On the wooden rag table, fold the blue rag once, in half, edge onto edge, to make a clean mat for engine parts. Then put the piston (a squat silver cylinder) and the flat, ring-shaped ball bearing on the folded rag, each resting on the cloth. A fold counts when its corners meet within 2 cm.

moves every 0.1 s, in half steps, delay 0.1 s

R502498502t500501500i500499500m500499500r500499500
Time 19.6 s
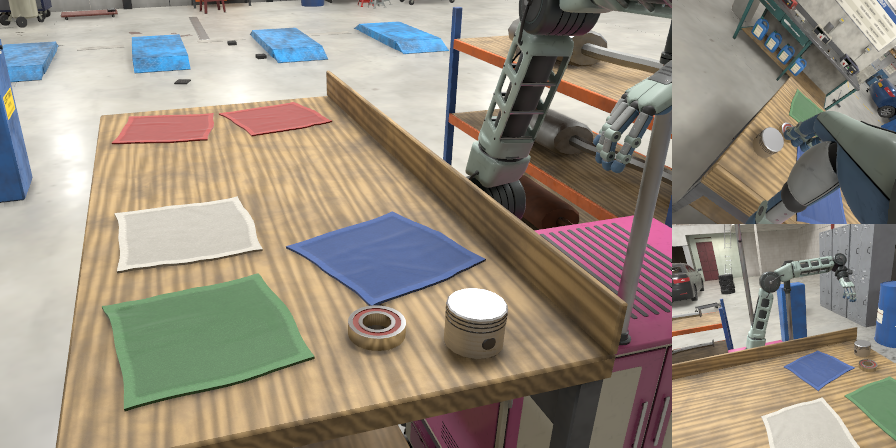C526 R594570435500600500404500472080t513490603i518589604m503590605r489590602l476588586e596538546

R492504508500492500500t500509501i500491501m500491500r500491500l500493504
R478514516500480500500t500511501i500487501m500488500r500488500l500491504
R466520522500470500500t500515501i500486501m500488500r500488500l501491504
R462524526500466500500t500513500i500488500m500488500r500488500l501491503
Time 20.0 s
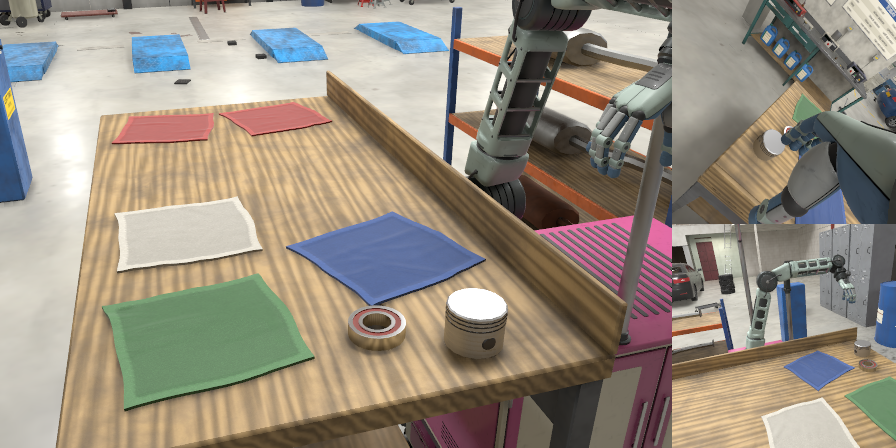C526 R591573437501600500407501462068t513499604i518578605m503580605r489580602l476580589e594537550

R460526526500464500500t500512500i500489500m500488500r500488500l500490502
R460528528498464500500t500511500i500490500m500488500r500488500
R460528528498464500500t500506500i500498500m500499500r500494500l500493500
R458528526500462500500t501521496i500490498m500496499r500495500l500494500
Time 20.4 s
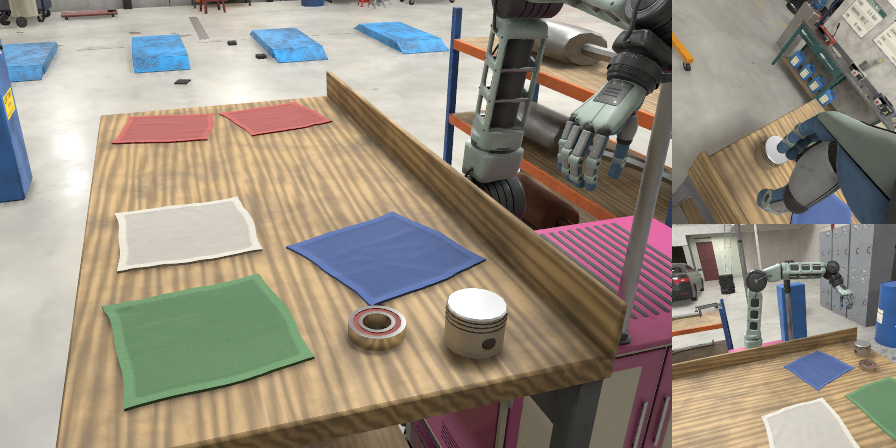C526 R581580443501600500423500436039t513514605i518565606m503566605r490565602l477569592e584533566

R458528526500462500500t500501500i500498500m500498500
R460526526500464500500t501515496i500489498m500492499
R460526528500464500500t500493501i500502500m500497500
R458528526500462500500i500502500
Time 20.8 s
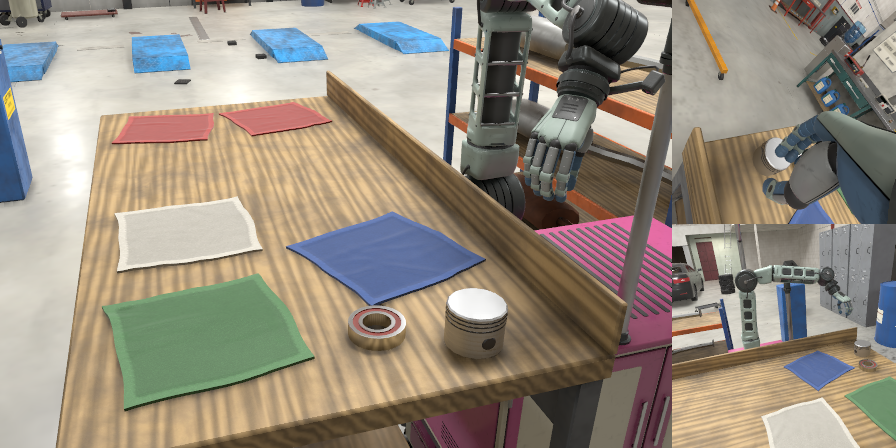C526 R573585448500600500441500419023t513525603i518558605m503562605r490563602l477565592e581532574

R460528526500462500500i500505501
R460528526500462500500
R460528526500462500500
R458528526500464500500
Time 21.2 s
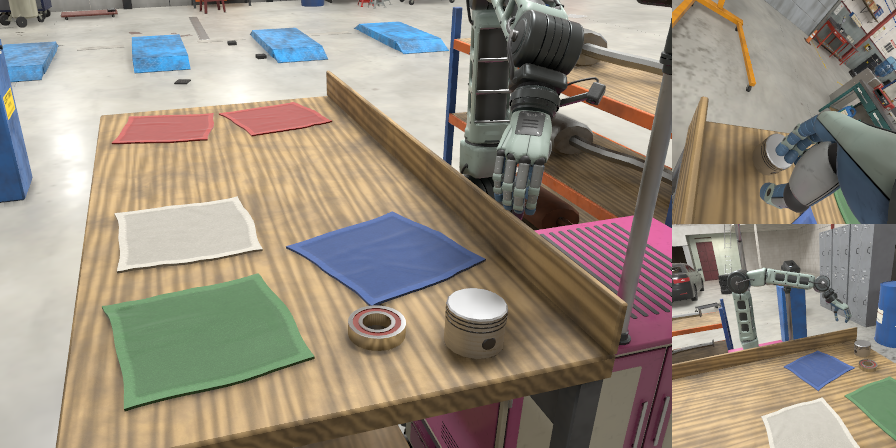C526 R563592453501600500467500406032t513517604i518562605m503562605r490563602l477565592e577532582

R460528526500464500500
R462530526500462502500e478502512
R464530524500462502500
R466532522500462500500
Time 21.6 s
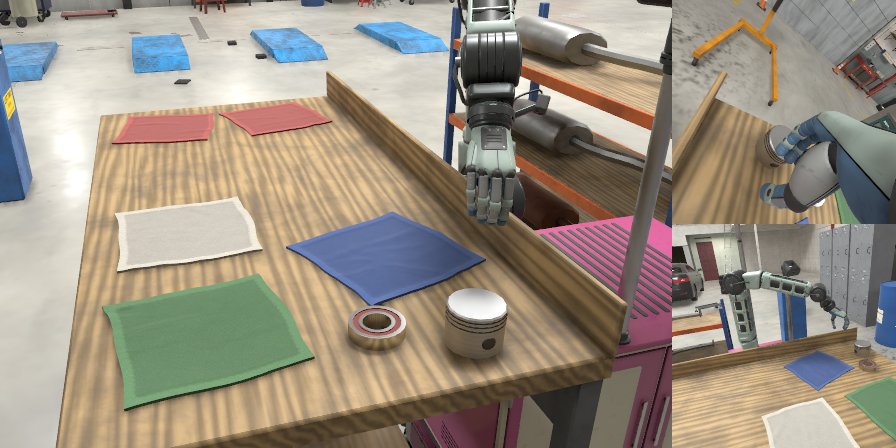C526 R554598459500600500494500400033t513517604i518562605m503562605r490563602l477565592e573532586

R464534522500462500500
R466538522500462500500
R468540520500462500500
R470540520500462500500
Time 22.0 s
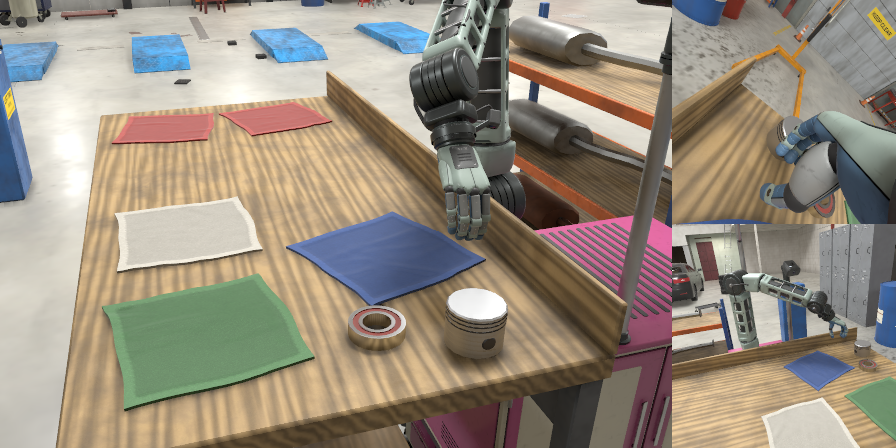C526 R545608464501600500525500403033t513517604i518562605m503562605r490563602l477565592e571532582

R472542518500462502500
R474542518500462502500
R476540516500464500500
R480534512500470500500
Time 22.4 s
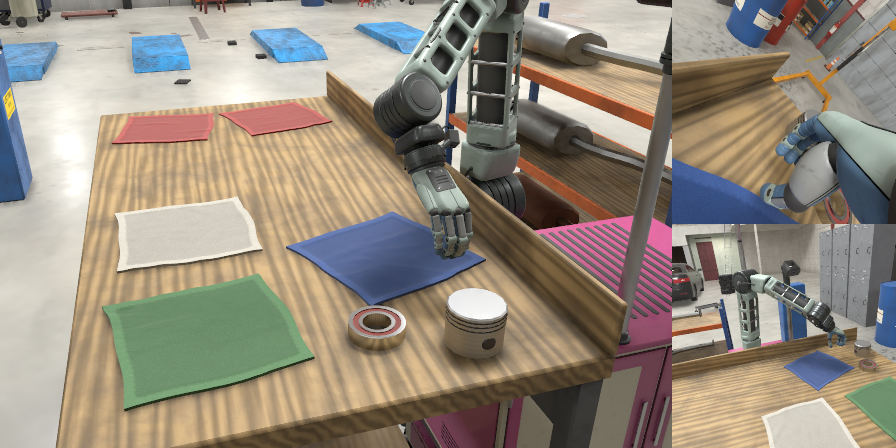C526 R539617468500600500551500414033t513517604i518562605m503562605r490563602l477565592e577532569

R486524508500480500500
hold
hold
hold
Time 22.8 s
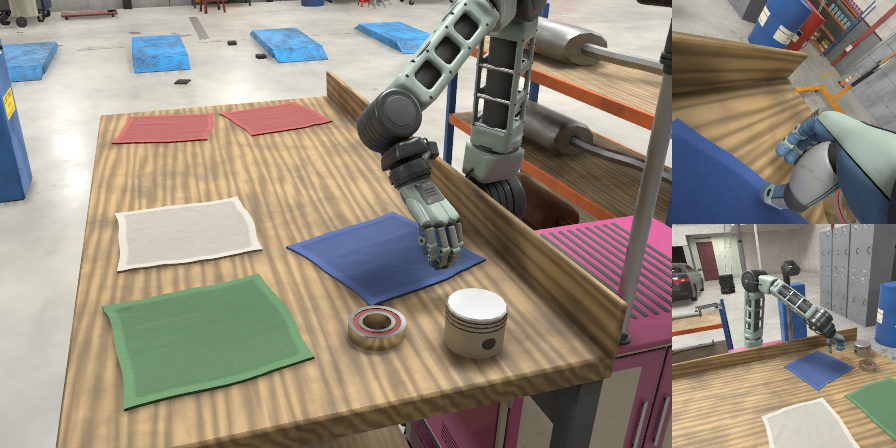C526 R537620469500600500558500419033t513517604i518562605m503562605r490563602l477565592e579533563

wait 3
R504498502
hold
hold
R502500502
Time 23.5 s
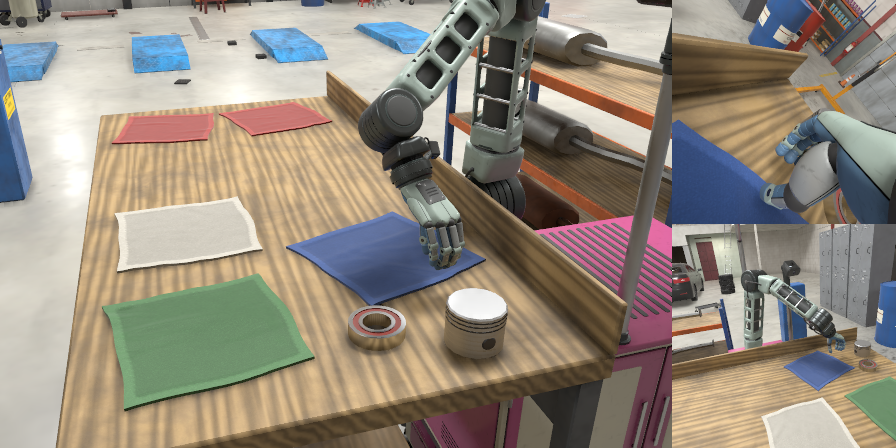C526 R537620469500600500558500419033t513517604i518562605m503562605r490563602l477565592e579533563

R500510502
R498522504
R498530504
R498530504e512506472
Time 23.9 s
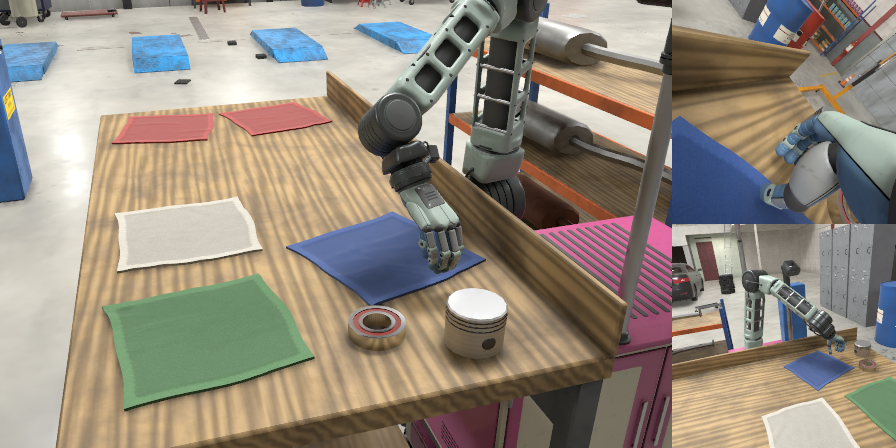C526 R537623469500600500558499419033t513517604i518562605m503562605r490563602l477565592e580533562

R500524502
R502520500
R500518502
R502514502
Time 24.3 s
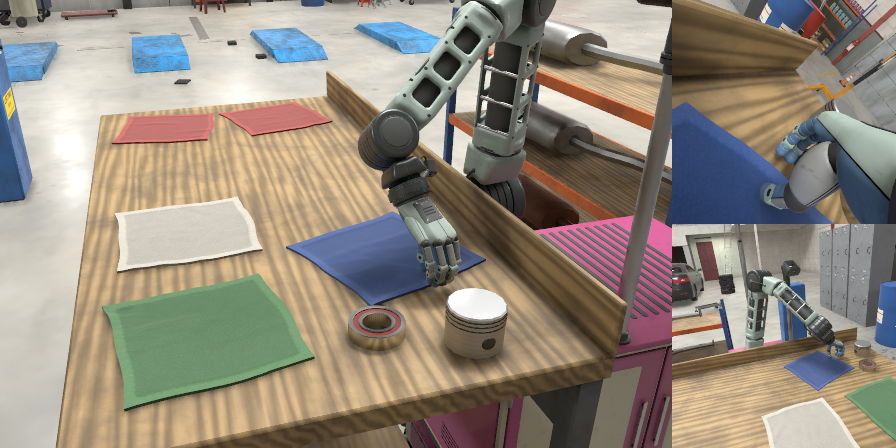C526 R537629469500600500558500419033t513517604i518562605m503562605r490563602l477565592e582534557

R502508500
hold
hold
Rt499499501
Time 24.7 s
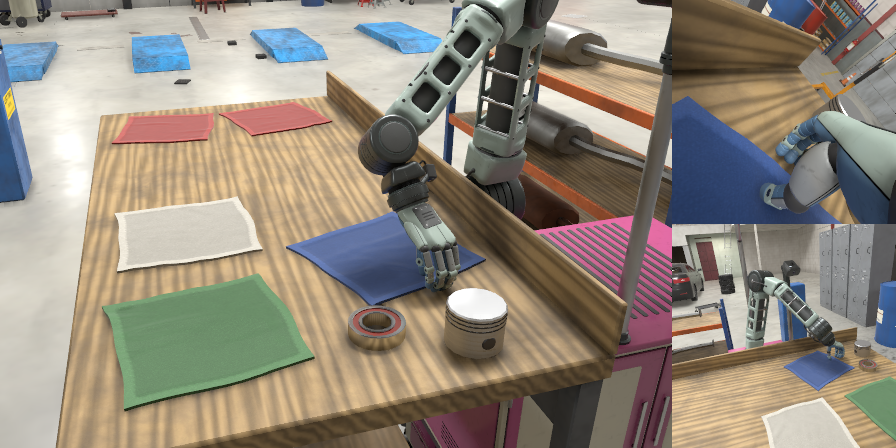C526 R536630469500600500558500419033t513517604i518562605m503562605r490563602l477565592e582534556

Rt499503501i500496500m500497500r500495500l500496500
Rt499504500i500495500m500496500l500495500
Ri500495500m500496500r500495500
Rt499505500i500495500m500496500r500495500l500495500
Rt500504500i500495500m500496500r500495500l500495500
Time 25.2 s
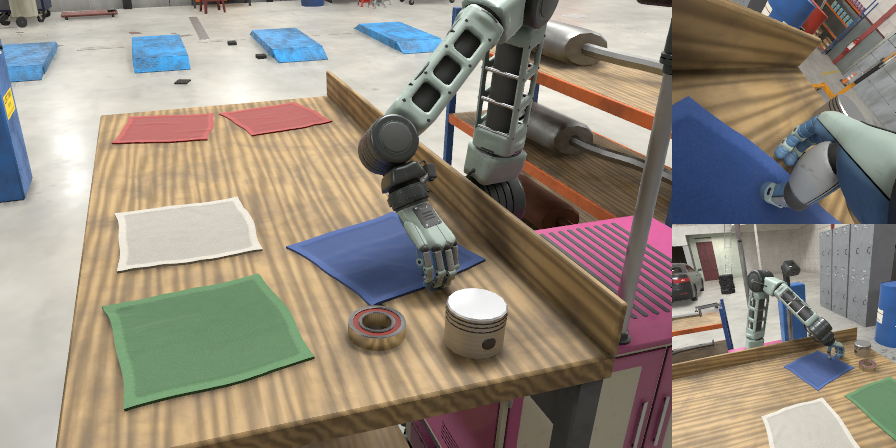C526 R536630469500600500558500419027t513518604i518558605m503559605r490558602l477560592e582534556

Ri500495500m500496500r500495500l500495500
Rt500505500i500495500m500496500r500494500l500495500
Ri500495500m500496500r500494500l500494500
Rt500505500i500495500m500496500r500494500l500494500
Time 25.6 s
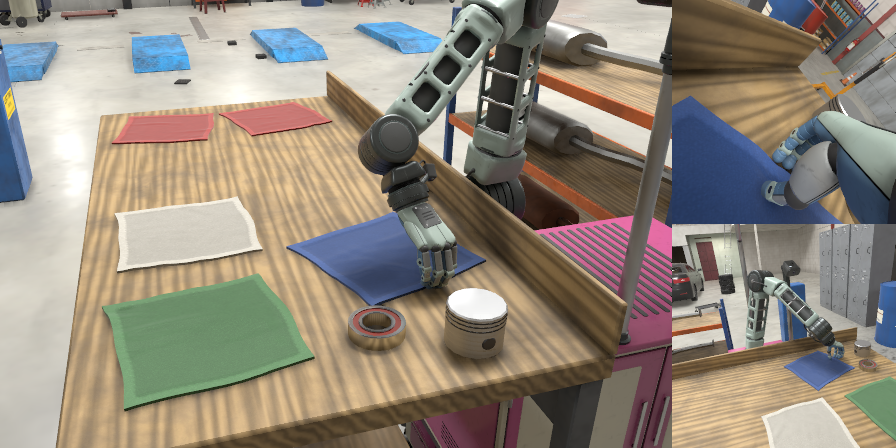C526 R536630469500600500558500419021t513520604i518552605m503554605r490552602l476554592e582534556

Rt500501500i500494500m500496500r500494500l501494500
Ri500494500m500496500r500494500l501494500
Ri500494500m500496501r500494500l500494500
Ri500493499m500495500r500494499l500494500
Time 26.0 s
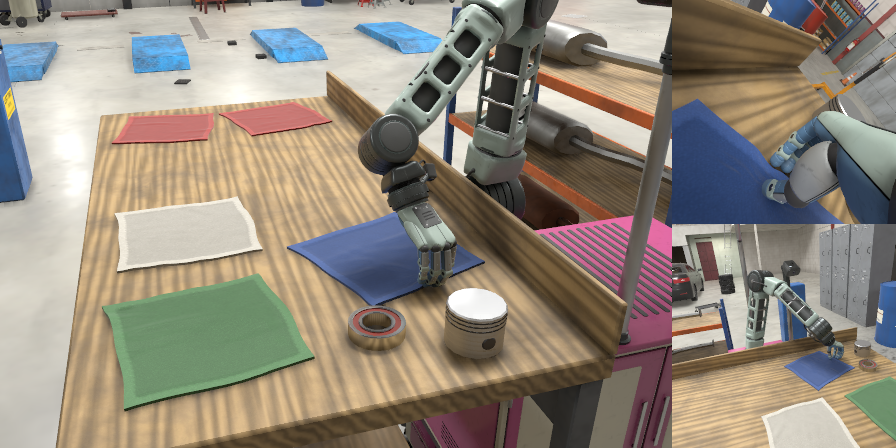C526 R536630469500600500558500419014t513521605i518547606m503549605r489545603l477547592e582534556

Ri500493498m500495500r500495499l500495500
Rm500494500
Rm500495500
Rm500494500
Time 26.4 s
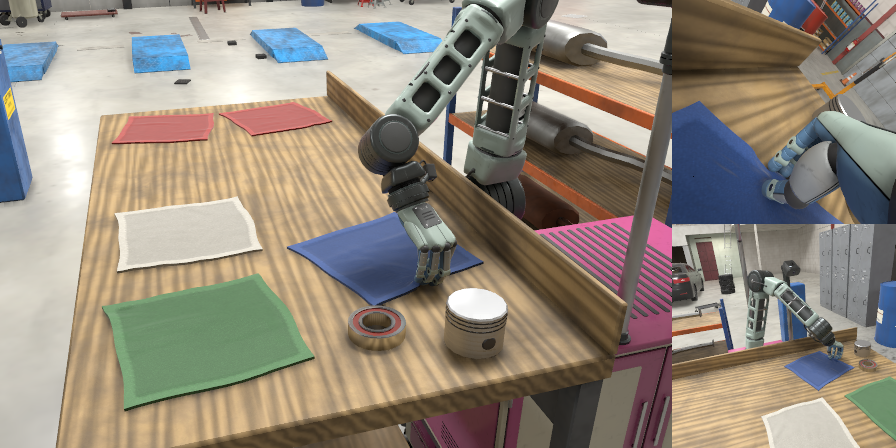C526 R536630469500600500558500419008t513521605i518540605m503543606r489538602l477541592e582534556

Rt501513497i499496498m500498498
Rt503530490i498487494m501494496
Rt506543478i497480488m501491493
Rt506541475i497479487m501489493
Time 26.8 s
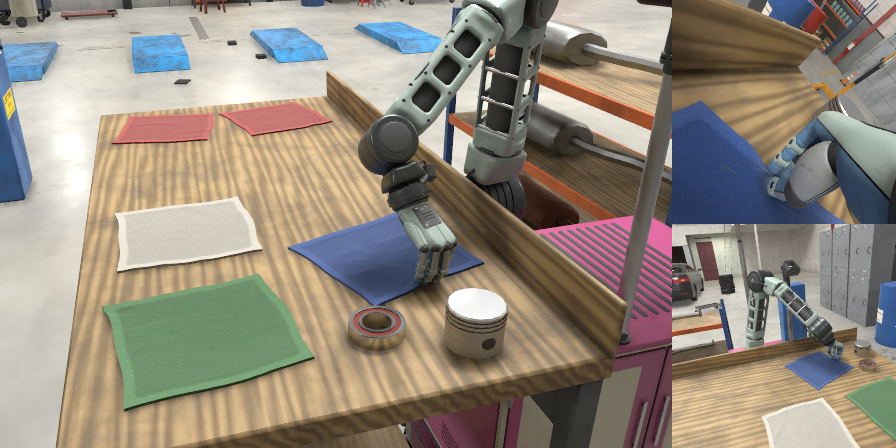C526 R536631469500600500558500419000t513530603i517536603m504541605r489538602l477540592e582534555

Ri497480486m501486492
Rt507534477m501485492
Ri497481487
Ri497482488m502484492
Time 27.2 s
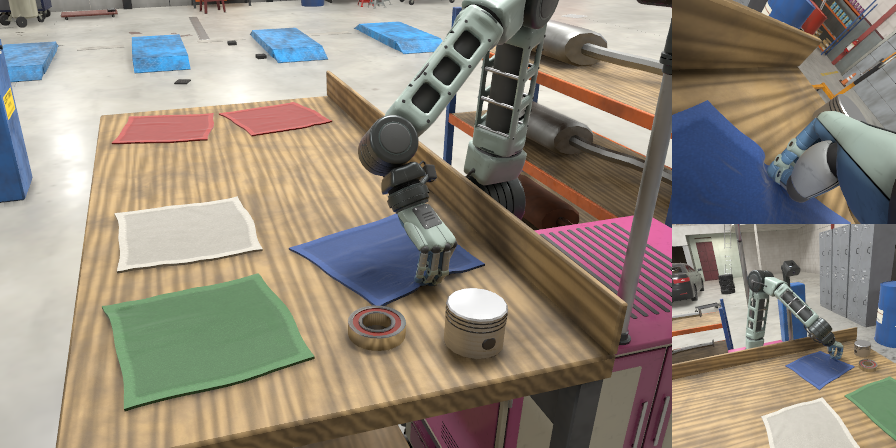C526 R536631469500600500558500419000t511536601i517534602m503541606r489538602l477540592e582534555

Rt508533478
Rm502484491
R500502502496498498500
R498494506488498492500
R496488510480500486500
R496482512474500480500
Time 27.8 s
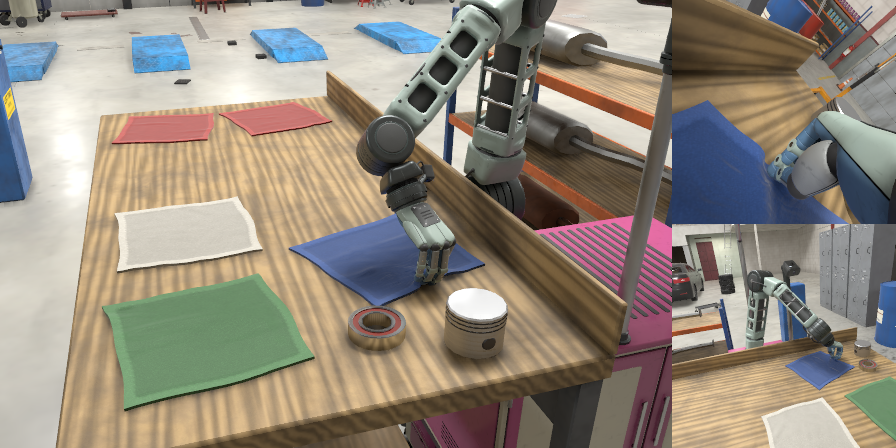C526 R536630470505600493559492420000t511541600i517534602m503540606r489538602l477540592e580534557

R494480512472500480500
R494480510474500482500t508526481
R496484508480500486500
hold
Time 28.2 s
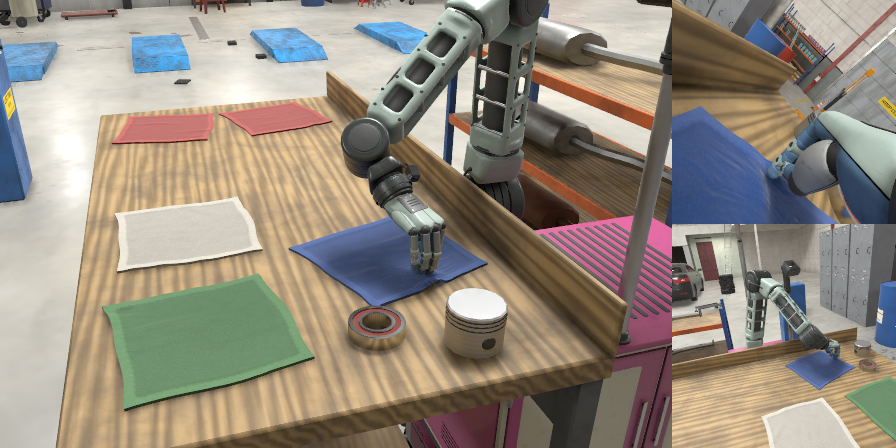C526 R535626472518595474556468423000t511543599i517533602m503540606r489538602l477540592e577534558

hold
R502498500500500500500t507525481
Rt506519488i499490493m502491493r500504500l500504500
Rt504513494i500494495m501494494
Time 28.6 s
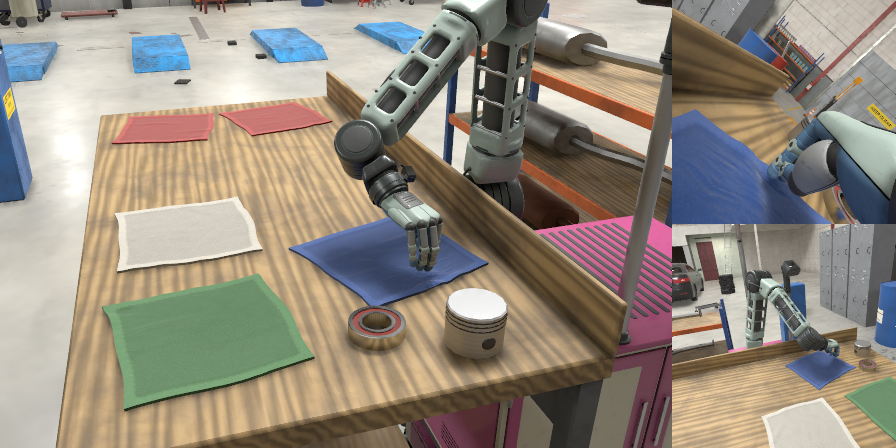C526 R535625472520594472555466424000t511544599i517533602m503540606r489538602l477540592e577534558

Rt503506499i500498497m501496496
Rt502501501i501500499m502497497l500501500
R504498498508500504500t502496502i502504501m502499498r500504501l499503500
R506498492518500512500t500484505i502513504m501508500r500512501l498510501
